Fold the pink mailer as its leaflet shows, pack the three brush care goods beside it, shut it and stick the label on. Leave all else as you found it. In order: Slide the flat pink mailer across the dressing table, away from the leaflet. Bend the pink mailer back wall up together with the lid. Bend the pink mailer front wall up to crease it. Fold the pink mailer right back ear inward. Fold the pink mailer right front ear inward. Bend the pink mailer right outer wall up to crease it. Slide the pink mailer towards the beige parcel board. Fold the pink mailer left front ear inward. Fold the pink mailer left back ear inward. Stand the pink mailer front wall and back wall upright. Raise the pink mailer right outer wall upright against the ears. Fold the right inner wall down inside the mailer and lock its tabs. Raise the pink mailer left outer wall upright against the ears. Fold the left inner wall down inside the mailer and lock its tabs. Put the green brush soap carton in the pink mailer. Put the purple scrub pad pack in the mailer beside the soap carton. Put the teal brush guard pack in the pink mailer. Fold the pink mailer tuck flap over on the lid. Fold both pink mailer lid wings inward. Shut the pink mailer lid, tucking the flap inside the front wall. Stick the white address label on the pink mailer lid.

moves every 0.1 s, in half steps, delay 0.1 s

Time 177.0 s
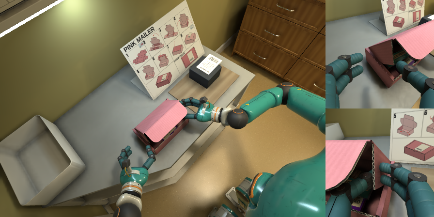C562 R500669339415529543547508588000t500492645i512506645m488507646e613673350 L459657290496550587599493508054t500536646i512465646m488465647e458609168

Rt500524485i500485493 L489470498473502499500
L496464508465518502500
L504456521457536504500
L527452540454552507500e451536624
L545454557452560508500
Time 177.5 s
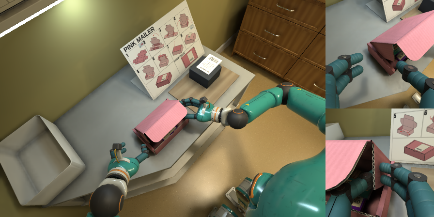C562 R500669339415529543547508588000t500492645i512506645m488507646e613673350 L458647292508576565600496492054t500536646i512465646m488465647e450612185

L557462568453562509500
L562476571453560509500
L562492571461550509500
L561506573471538507500
L556520569477532506500
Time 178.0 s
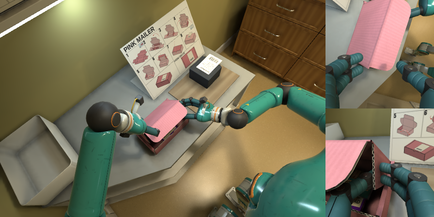C562 R500669339415529543547508588000t500492645i512506645m488507646e613673349 L474640310525595521582490444054t500536646i512465646m488465647e452612233

L549528563479528504500
L534534544484522506500
L517536522493516507500
L504540507500508507500
L502542499504502507500
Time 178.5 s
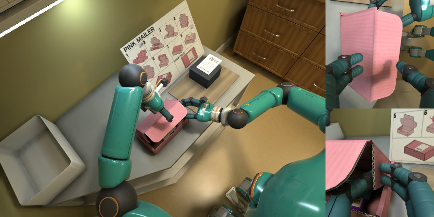C562 R500669339415529543547508588000t500492645i512506645m488507646e613673349 L484647321524597502569485430054t500536646i512465646m488465647e460613250

L501534497e490510485
L499524498
L498512501
hold
Lt500500499
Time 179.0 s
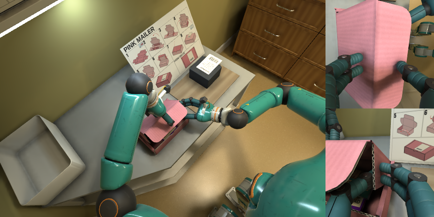C562 R500669339415530543547508588000t500492645i512506645m488507646e613673349 L484655321521598504569488429054t500536646i512465646m488465647e459616248

hold
Rt500520488i500488495m500487494
Rt500508496i500495498m500495498
Rt500499500i500501500m500501500
Rt500498500i500502500m500502500
Rt500497500i500503500m500503500
Rt500497500i500504500m500504500
Rt500491500i500510501m500510501
Rt500493500m500508501
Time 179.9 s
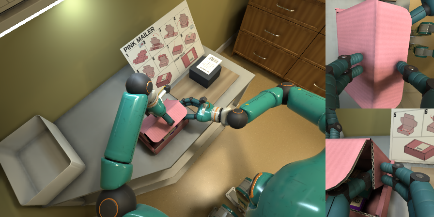C562 R500669339415530543547508588005t500488645i512509645m488510646e613673349 L484655321521598504569488429054t500536645i512465646m488465647e459616248

Lt500500501
Rt500498500
R503500501500498500500m500501500
R523496499500480500500m500501500e552492509
R548492497500460500500e605474517
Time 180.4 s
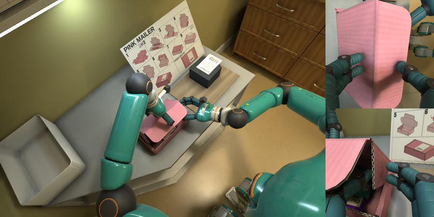C562 R501669339414530541545508589020t500481645i512518647m488518647e617672350 L484655321521598504569488429054t500536646i512465646m488465647e459616248

R557484498500448500500e623438526 Lt500499500
R548474504499448498500
R534460515497462485500
R519446525497480466500 L499504498501500502500
R512438533498494453500 L499504498505500504500
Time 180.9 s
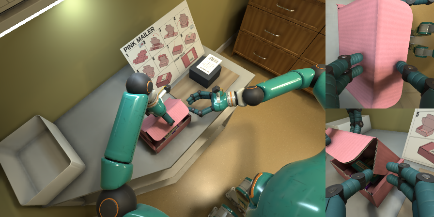C562 R512662340408538505508507599021t500480645i512519647m488519647e637642361 L484655321521598504569488429054t500536646i512465646m488465647e459616248

R511438534498498451500 L500506500507500507500
R515454533508488461500 L500508500509500511500t500500499
R520476537519474475500 L500514500512500511500
R526494545530462487500 L500516500513500513500
R529498550538452496500 L498516501512500511500
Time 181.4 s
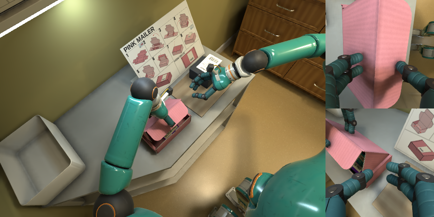C562 R516652349424565501500498600021t500480645i512519647m488519647e634622364 L484657321514598511570498428053t500535645i512465646m488465647e457617245

R532502555540448502500 L497516502511500509500
R537502562541446504500 L496516505507500507500t500501501
R543502568543446503500 L496518505506500506500
R547502570543446503500 L496522505506502506500
R550502575543446503500 L496522505505500504500
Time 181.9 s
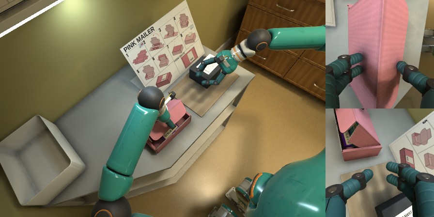C562 R527652366427567489452460578021t500480645i512519647m488519647e645619361 L483662322505598520569511429055t500537645i512465646m488465647e455619242

R553504580543448503500e516504494 L494522506503500505500
R558506584543448503500e506504498 L495518503m500501500e499504498
R562508589542446501500e500512500
R565508594542446501500e486516504 Lt500499500m500501500
R570512598542448501500e478514510 Lt500495499i500503500m500503500
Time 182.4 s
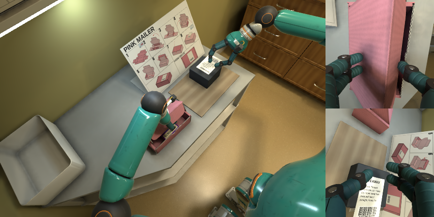C562 R542652387432571482428438532021t500480645i512519647m488519647e646621360 L482665323502597522569515429056t500538646i512465646m488464647e455620241

R574510604543448503500 Lt500493499i500504500m500505500
R574516604542448501500
R551504572530464502500
R519506528 Lt500494499i500504499m500505499
Lt500495499
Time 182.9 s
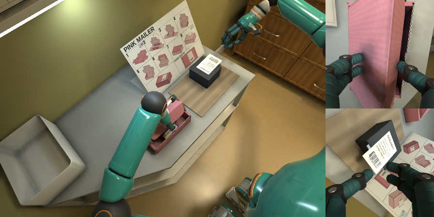C562 R560656411439576478428435477021t500480645i512519647m488519647e638625363 L482665323502597522569515429053t500536645i512467647m488465647e455620241

L500502500t500497500i500502500m500504500
Lt500498500i500501500m500503500
L509504499505502504500t500499500i500500501m500502500
L521506496511504509500
L521512496513502513500
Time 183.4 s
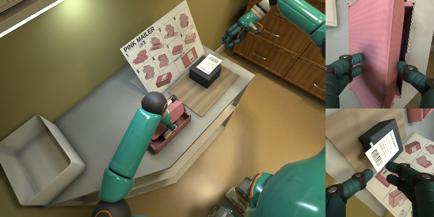C562 R560656412439577479427436475021t500480645i512519647m488519647e637625363 L482665323501597524568517429053t500536646i512467647m488464647e455620241

L512518497513500513500t500499500i500501499m500502500
R500500500 L507522496515500512500
L507522496516502513500t500499500
L508520494516502513500i500501500
L508518494516500513500
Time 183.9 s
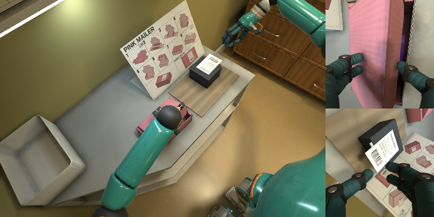C562 R561656412439577479427436475021t500480645i512519647m488519647e638625363 L486670321488592538564536432054t500537645i512466646m488464647e453623237

L507516493512500511500t500498500i500502500m500503500
L507512496508500509500
L503508498506500506500m500505500
Le501496497
Lm500504500
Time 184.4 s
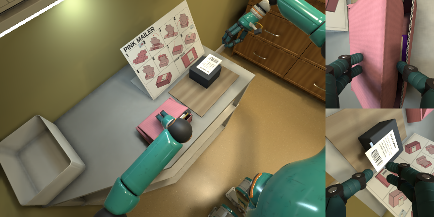C562 R561656412439577479427436475021t500480645i512519647m488519647e638625363 L487672320481587546560547436054t500536645i512466647m488463647e452625235

hold
Lm500503499
Li500501500
R501510502500498507500 L503502501t500499500
R505534504499496527500 L511502502m500503500
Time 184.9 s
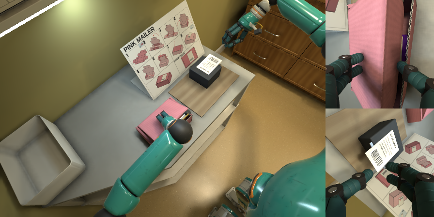C562 R560656412439576479428435475021t500480645i512519647m488519647e638625363 L487672320481587546560547436054t500537646i512466647m488464647e452625235

R510554508498496544500 L517504501491498494500t500498500
R508558509497496550500 L515502497469496480500t500497500i500503500m500505500
R504554507496494548500 L509502496456496467500t500495499i500505499m500507499
R497552502494496542500 L507506496458498466500t500493499i500506499m500509499
R490546499491496537500 L505510497466500470500m500507499
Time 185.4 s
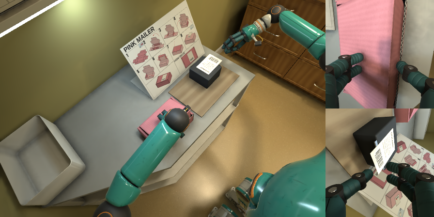C562 R562669413415546474460412475021t500480645i512519647m488519647e641643360 L490673319495597525568522430052t500534645i512468646m488463647e455624242

R485538496491496533500 L502512496472500473500i500502500
R478528493491496526500 L501514497478500478500t500499500
R477512491496498512500 L501514497486500486500t500504501i500496501m500502501
R476502492 L502512499490500492500t500505501i500494501m500499501
R480500492500500500500 L502510499
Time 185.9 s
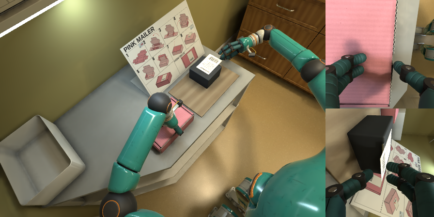C562 R557676412408525469481404480021t500480645i512519647m488519647e633651359 L491675318513599507569496428046t500532645i512470646m488466646e457626246

R487500494 Li500497500
hold
hold
L500500500500500500500
hold
R500500500
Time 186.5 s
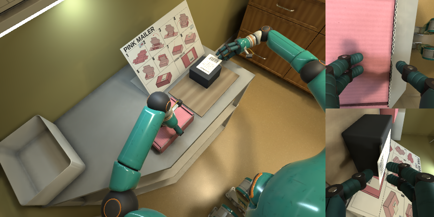C562 R554676411408525469481404480021t500480645i512519647m488519647e633652359 L491675318514599505569494428053t500536646i512465647m488465647e458626246

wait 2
R482502495 L500508500499500498500
R469502489 L499514498
R476502492 L501516497499502498500
L501514497498502497500m500498501
L501514497
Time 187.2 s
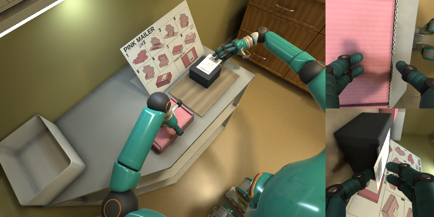C562 R550676409408525469481404480021t500480645i512519647m488519647e632653359 L491676318514599506569495428053t500536646i512465647m488466646e458626246

hold
Lm500498502
hold
Rt500505500i500495500m500495500
hold
Rt500505500i500495500m500495500
Rt500505500i500495500m500494500 Lm500497503
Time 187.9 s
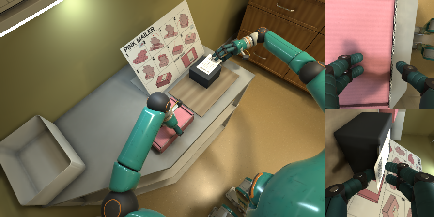C562 R550676409408525469481404480015t500484645i512516647m488516647e632653359 L491676318514599506569495428053t500536646i512465647m488465646e458626246

Rt500505500i500495500m500494500
Rt500505500i500495500m500494500
R498500501t500505500i500495500m500494500
Rt500505500i500495500m500495500
Rt500503500i500497500m500498500
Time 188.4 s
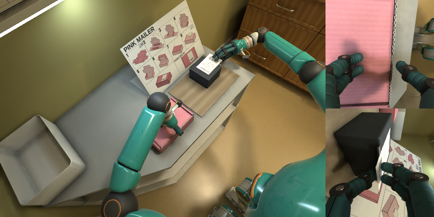C562 R550676409408525469481404480000t500491646i512509647m488507647e632653359 L491675318514599506569495428053t500536646i512465647m488466647e458626246

Rt500503498i500497498m500497498
Lm500496502
Rt500506498i500495498m500495498
hold
hold
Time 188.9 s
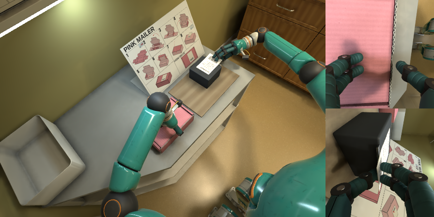C562 R550676409408524469481404480000t500492645i512508646m488506647e632653359 L491675318514599506569495428053t500536646i512465647m488466647e458626246

Rt500505498
R499502503m500495498
R499504503i500495498 Lm500495502
hold
hold
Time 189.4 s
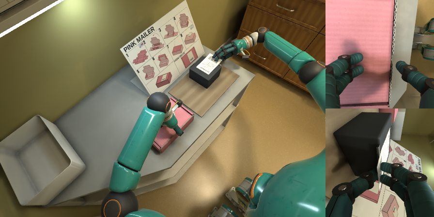C562 R550676409408524469481404480000t500493646i512508647m488506647e632653359 L491675318514599506569495428053t500536646i512465647m488465647e458626246

hold
R498498501502500496500 L501496497t500491500i500508500m500508501
R497492499506500494500 L499476498t500487500i500512500m500512500
R496482498509500492500 L498462501501510497500i500512500m500514499
R494474494514500488500 L498462501502524499500t500495498i500503499m500505498
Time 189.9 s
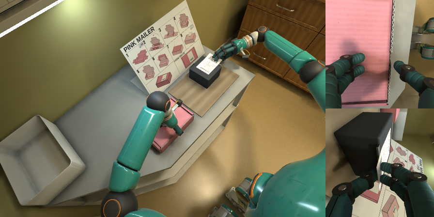C562 R550675409409527469479405478000t500493646i512508647m488506647e633652359 L491673318515599505569493428042t500529646i512470647m488470648e458625246

R492468491513500487500 L497468502501538497500t500488496i500509498m500510497
R489462488511500488500 L493470507502550496500t500497499i500502499m500503499
R491452489511500491500 L488474508505554497500t500490498i500508499m500508499
R493442493509500492500e518458505 L487476509505554497500t500504502i500500501m500498501
R494436494507504493500t500503499i500498500 L483476514503554498500m500498501
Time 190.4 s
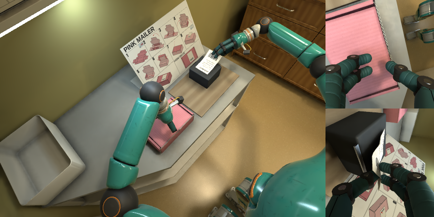C562 R548666407412540473469411467000t500493645i512507646m488506647e639645360 L489664319518598502537495407021t500518644i512479645m488481645e459622248

R491436497506512494500 L479476516503554498500t500506502
R469452494502532496500m500496499 L476478518503554498500
R447470490500548500500m500497499 L475480519504554499500
R440484482500548500500 L475484517504546499500
R441492477500542500500t500504498i500497498e512450499 L477490516503540498500
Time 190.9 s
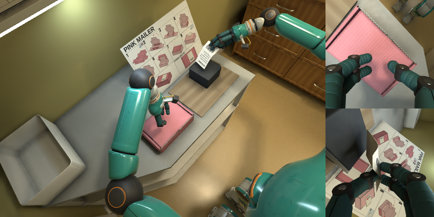C562 R539651406411545499457414474000t500493646i512507647m488505647e649632359 L483657324519598496483499402025t500522646i512479646m488479646e463618255

R443494476501538502500t500505498i500496498e498438504 L477492516503536498500
R455496472501532502500e493440504 L481494515502530499500
R468500466500524500500 L482496512503526501500
R473502463498522497500t500504498i500497499 L484496513503524501500
R473498463498522497500t500503498 L483494511502522499500
